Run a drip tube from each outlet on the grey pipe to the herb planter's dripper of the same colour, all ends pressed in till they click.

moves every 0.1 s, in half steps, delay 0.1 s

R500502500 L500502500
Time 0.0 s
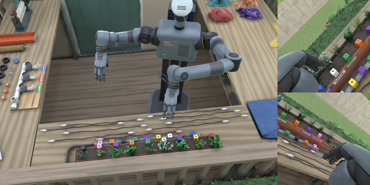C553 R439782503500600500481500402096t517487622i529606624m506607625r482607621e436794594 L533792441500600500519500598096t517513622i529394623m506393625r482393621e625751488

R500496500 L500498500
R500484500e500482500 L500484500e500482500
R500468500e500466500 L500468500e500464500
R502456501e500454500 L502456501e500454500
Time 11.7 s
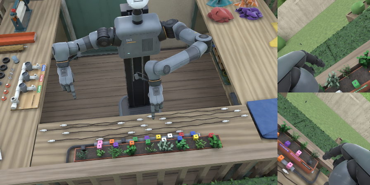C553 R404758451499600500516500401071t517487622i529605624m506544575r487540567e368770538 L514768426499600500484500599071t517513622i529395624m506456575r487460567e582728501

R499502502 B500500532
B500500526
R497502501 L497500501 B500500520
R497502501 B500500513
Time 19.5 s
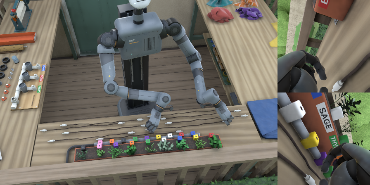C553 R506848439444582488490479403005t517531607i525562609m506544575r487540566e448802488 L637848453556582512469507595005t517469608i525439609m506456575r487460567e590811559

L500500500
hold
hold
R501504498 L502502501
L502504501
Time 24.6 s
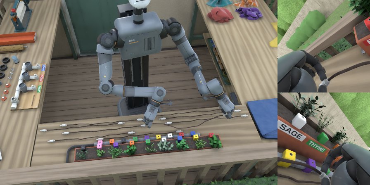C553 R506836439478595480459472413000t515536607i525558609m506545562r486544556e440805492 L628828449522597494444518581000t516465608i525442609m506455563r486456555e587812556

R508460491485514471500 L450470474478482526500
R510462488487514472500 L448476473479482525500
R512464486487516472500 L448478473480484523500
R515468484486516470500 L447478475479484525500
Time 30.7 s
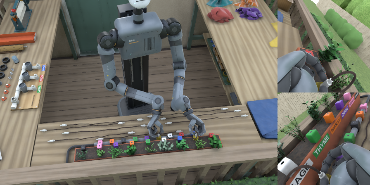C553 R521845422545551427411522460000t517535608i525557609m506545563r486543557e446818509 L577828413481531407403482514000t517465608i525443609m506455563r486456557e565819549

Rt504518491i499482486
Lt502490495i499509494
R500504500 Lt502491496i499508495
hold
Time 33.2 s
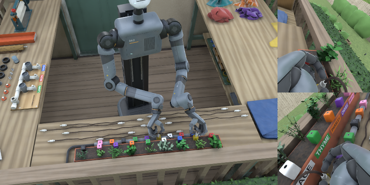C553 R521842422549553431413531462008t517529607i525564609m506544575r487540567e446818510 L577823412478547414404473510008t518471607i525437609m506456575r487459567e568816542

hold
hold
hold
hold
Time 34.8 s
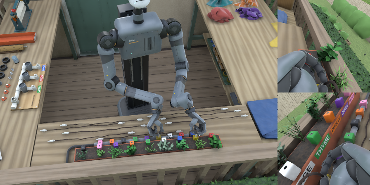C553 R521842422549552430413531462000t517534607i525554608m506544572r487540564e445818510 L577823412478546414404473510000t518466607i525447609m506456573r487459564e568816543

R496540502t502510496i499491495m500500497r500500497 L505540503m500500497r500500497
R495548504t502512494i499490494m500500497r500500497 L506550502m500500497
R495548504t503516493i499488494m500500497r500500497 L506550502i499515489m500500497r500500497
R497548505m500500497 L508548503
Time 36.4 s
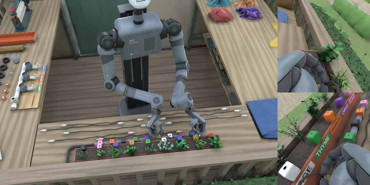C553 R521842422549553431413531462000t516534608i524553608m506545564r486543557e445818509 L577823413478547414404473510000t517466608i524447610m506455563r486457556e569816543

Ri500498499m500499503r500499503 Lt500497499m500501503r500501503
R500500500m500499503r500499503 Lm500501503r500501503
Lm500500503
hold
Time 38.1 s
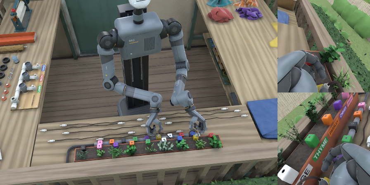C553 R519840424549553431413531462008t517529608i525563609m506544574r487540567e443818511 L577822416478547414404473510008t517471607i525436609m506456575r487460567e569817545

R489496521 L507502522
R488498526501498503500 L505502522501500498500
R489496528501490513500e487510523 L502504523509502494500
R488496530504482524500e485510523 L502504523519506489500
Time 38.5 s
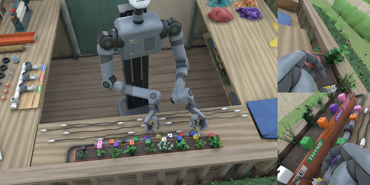C553 R516839429549554432413529461008t517529608i525563609m506544574r487540567e440820514 L579823421478548415404474510008t517471607i525436609m506456575r487460567e570818549

R486498532503478528500 L502502525524510485500
R484500535504478531500 L501502527525510483500
R479500536504478531500 L499506531524510485500e522492503
R474498533504478531500 L501506532524508485500e524492504
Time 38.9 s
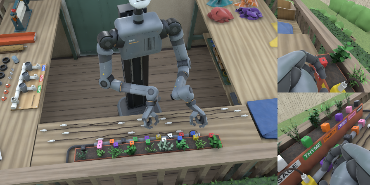C553 R513838436546566441416512448008t517529608i525563609m506544574r487540567e436821517 L579823427479564426402482512008t517471607i525436609m506456575r487460567e573818550

R468498527503478528500 L501506534524508485500
R464496519505476529500 L500506533525510483500
R460496514504476531500 L499508535525510483500
R458496509504478531500 L499508535524508485500
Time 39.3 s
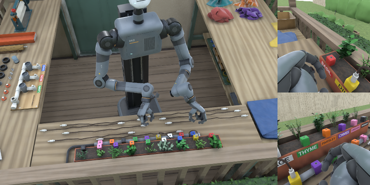C553 R506837442540577450425496434008t517529608i525563609m506544574r487540567e426819517 L579825435483578440402492517008t517471607i525436609m506456575r487460567e577816551

R456496505505478529500e449476486 L499508535524508485500
R456494502505478529500e447472482 L497508534524510485500
R457496500503478528500 L495508533524508485500
R457496500502478530500 L495508533524508485500
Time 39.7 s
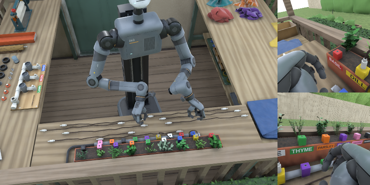C553 R496836443529586458440483422008t517529608i525563609m506544574r487540567e416815514 L579827443489589456403499522008t517471607i525436609m506456575r487460567e580815552

R457496500504478531500 L495506533524508485500
R458496499505478529500 L494508534524510485500
R458494499505476529500 L491508535524510485500
R457496500504476531500 L491508535525508483500e514490493
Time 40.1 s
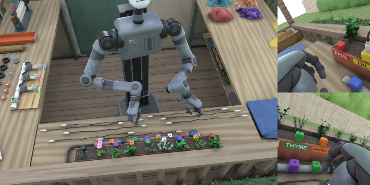C553 R487835444516592465459474413008t517529608i525563609m506544574r487540567e406809512 L578828451498596473405506529008t517471607i525436609m506456575r487460567e582814552

R455496499502478530500 L491506532525508483500
R457496500503478528500e457456489 L489506531524508485500
R457496500505478529500 L488508533524508485500
R457496500504478531500 L488508533524510485500
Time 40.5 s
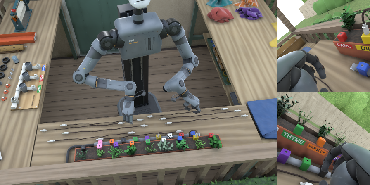C553 R477834444500595468481469407008t517529608i525563609m506544574r487540567e396800511 L576829458508599491408511537008t517471607i525436609m506456575r487460567e584813551

R458496502504478531500 L488506533524510485500
R458496502505476529500 L488506530524508485500e457522500
R460498503503478528500 L487506527524508485500e415544509
R460498500502478530500 L486508529527508484500e410542513
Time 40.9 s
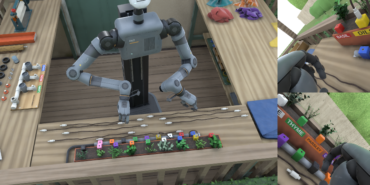C553 R468832444484594470505470405008t517529608i525563609m506544574r487540567e389790510 L574830466519598507412514545008t517471607i525436609m506456575r487460567e582814550

R464498500505478529500 L487508527525508483500e427528510
R468498501505478529500 L490508522525510483500e440520508
R473498501505478529500 L492508519524510485500e451514506
R475500502504478531500 L491508518524508485500e460508503
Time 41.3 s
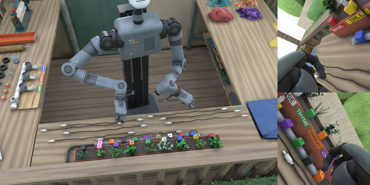C553 R460832444469589468526476407008t517529608i525563609m506544574r487540567e383781510 L572831472532592524417515554008t517471607i525436609m506456575r487460567e565821553

R477500502504476531500 L491506518524508482500e466506501
R480500501504478527500 L493506514523508484500e473504501
R488500500502488516500 L495504508513506492500e486502500
R497502501501496506500 L499502502504502498500e496500499
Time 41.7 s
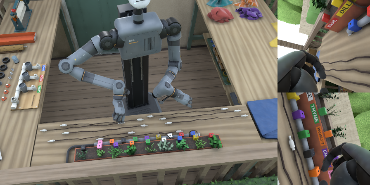C553 R455831445456582464545486412008t517529608i525563609m506544574r487540567e381774509 L570831475543583536422514561008t517471607i525436609m506456575r487460567e558822554

hold
R502502501
hold
hold
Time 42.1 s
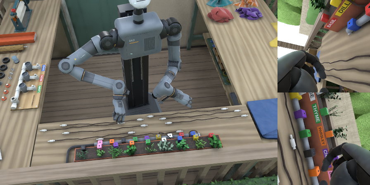C553 R455831445456582464546486412008t517529608i525563609m506544574r487540567e380773509 L571831475544582536422514562008t517471607i525436609m506456575r487460567e557822554

hold
L502504501
hold
hold
hold
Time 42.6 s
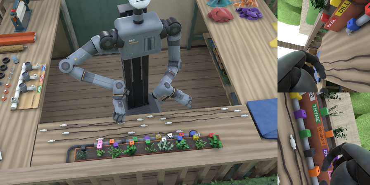C553 R455831445456582464546486412008t517529608i525563609m506544574r487540567e380773509 L571832476544582536422514562008t517471607i525436609m506456575r487460567e557822554

B500500497
B500500488
B500500474
R497502501 L498500499 B500500459
L496500499 B500500447
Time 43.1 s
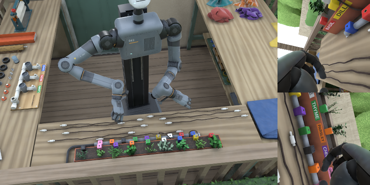C553 R451831446454582466543487411008t517529608i525563609m506544574r487540567e378773512 L568832473545582535424514564008t517471607i525436609m506456575r487460567e556822552

B500500437
R497502501 L497502501 B500500431
R499502502 B500500426
L500502500 B500500423
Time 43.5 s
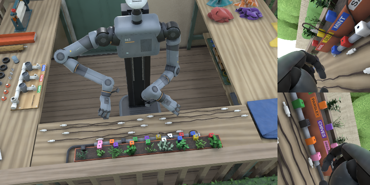C553 R428831455449582474527486405008t517529608i525563609m506544574r487540567e369773533 L548831461550582526437514576008t517471607i525436609m506456575r487460567e551822540

R499502502 L500502500500502500500 B500500423
B500500426
B500500431
B500500439
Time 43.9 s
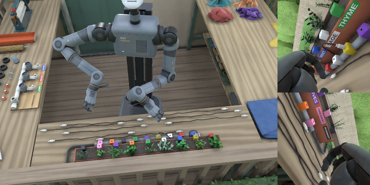C553 R402831472445582486505486401008t517529608i525563609m506544574r487540567e362772562 L520832451555582514456514589008t517471607i525436609m506456575r487460567e541822528

R503502499 B500500449
B500500462
L503502499 B500500476
R502500497 L503502499500498500500 B500500489
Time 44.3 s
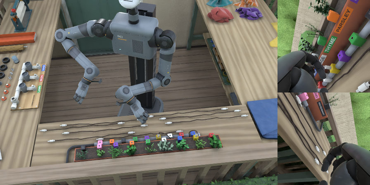C553 R387831487443582495489486402008t517529608i525563609m506544574r487540567e362773582 L500831448557582505471514595008t517471607i525436609m506456575r487460567e533822520

R505500496 L506502499
R504502498 L503502499
hold
hold
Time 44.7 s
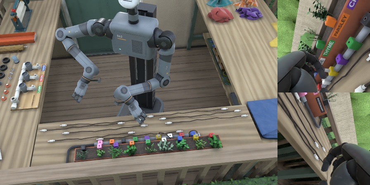C553 R386831489443582496487486402008t517529608i525563609m506544574r487540567e362773584 L498831447557582504472514595008t517471607i525436609m506456575r487460567e532822519

R493506478t500502500i500499500 L500510500t501499500i500502500
R486508452t501503499r500500499 L502518501t501498500i500502499
R479510429t501507498i500495498m500500498r500500498 L503522499t501494499i500505498m500500498r500500498
R475512417t500501500i500499500m500500501r500499500 L501524498t500499500i500501500m500500499r500500499
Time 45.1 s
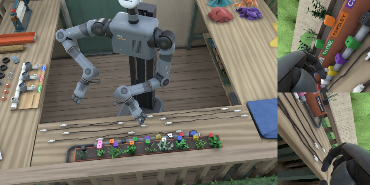C553 R384832484443582496487486402006t517531608i525563609m506544574r487541567e362776581 L499833448557582504472514595007t518470607i525438609m506456575r487460567e532823520

R472514408500498500500t501504498i500495498m500500499r500500499e510524440 L501526498t500496498i499505498m500500498r500500498
R470514407t499497501i500501501m500500501r500500501e511518436 L502528501t499502501i500498501m500500501r500500501
R471514405e515520433 L503528502500498500500i500498501
R471514405497498501500m500500501e519520434 L503526499
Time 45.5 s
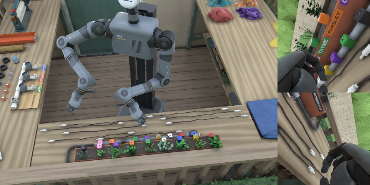C553 R378834465443582497487487402001t518534606i525559607m506544574r487540566e365781568 L499838447557582505472514595002t518467606i525441607m506456573r487460565e533823522

R471518405e524516434 L503522499
R471522409 L503522499
R476528423 L502520501
R481532438 L502518501
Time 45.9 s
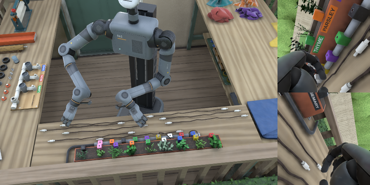C553 R372838445443582496488487402005t517531608i525561609m506544575r487540567e370785554 L499843447557582505471514595005t517469608i525438609m506456575r487460567e534823523

R487534461 L502516501
R493534478 L500514500
R497524493 L500508500
hold
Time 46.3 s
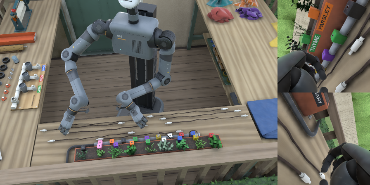C553 R369845436443582496488487402005t517531608i525561609m506544575r487540567e375789546 L500846447557582505471514595005t517469608i525438609m506456575r487460567e534823524

hold
hold
hold
L500502500501500498500
R500510500 L500508500
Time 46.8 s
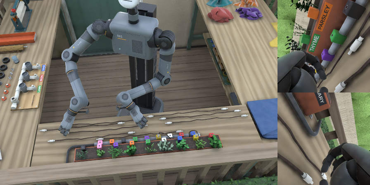C553 R369845435443582495488486402005t517531608i525561609m506544575r487540567e375789546 L500846447557582505471514595005t517469608i525438609m506456575r487460567e534823524

R502520501 L501518503
R502530501 L502528504
R502532501 L501530503
R500530500 L499528502
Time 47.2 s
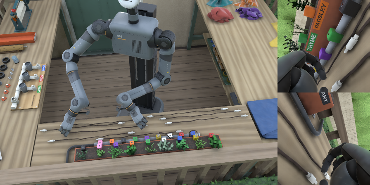C553 R369849436443582495488486402005t517531608i525561609m506544575r487540567e376790546 L500849448557582505471514595005t517469608i525438609m506456575r487460567e534824524

R501526498 L500524500
R502520497 L502520497
R500510493 L501514491
R502504487 L502512489
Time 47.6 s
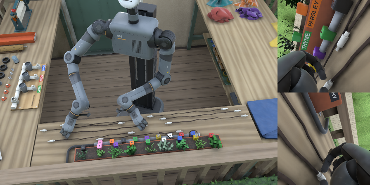C553 R369854435443582496488486402005t517531608i525561609m506544575r487540567e378793545 L500854448557582505471514595005t517469608i525438609m506456575r487460567e534824525

R503502485e503494485 L500512488
R502504487 L500512493
R499508490
R500508493
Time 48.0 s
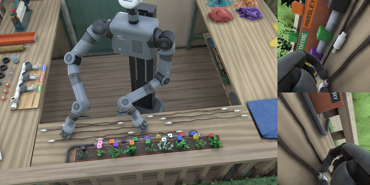C553 R370855432443582495488486402005t517531608i525561609m506544575r487540567e380792542 L500856446557582506471514595005t517469608i525438609m506456575r487460567e534824524

hold
Ri500501501
hold
hold
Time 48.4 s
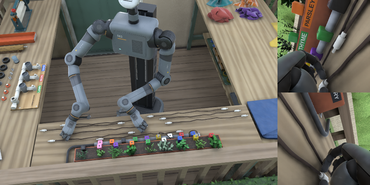C553 R370855432443582495488486402005t517531608i525561608m506544575r487540567e380793541 L500856446557582505471514595006t517469608i525438609m506456575r487460567e534824524

hold
Li500500501
Ri500502501
L498504499
